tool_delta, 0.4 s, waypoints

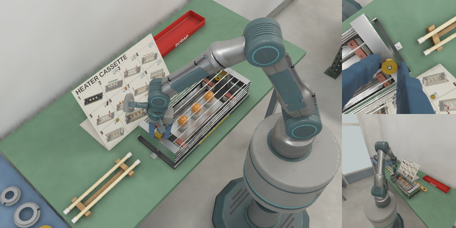R -85 1216 773, -13 99 0, -99 -13 2, 38. Base. Camera 1347, -1 82 58, 100 2 0

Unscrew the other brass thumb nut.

R486492500500486613500 B500500500
